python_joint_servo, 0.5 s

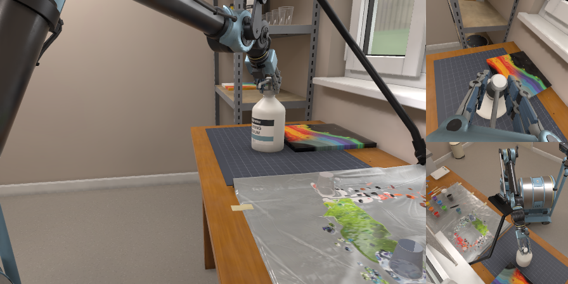R joints -94 30 102 8 40 -11, 165 971 233, -15 76 -64, 98 19 0, 40. Camera 644 48 353, -59 75 -30, 79 62 -2
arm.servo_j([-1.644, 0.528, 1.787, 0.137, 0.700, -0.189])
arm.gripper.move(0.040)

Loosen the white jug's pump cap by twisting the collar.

arm.servo_j([-1.519, 0.648, 1.704, 0.717, 1.042, -1.050])
arm.gripper.move(0.031)
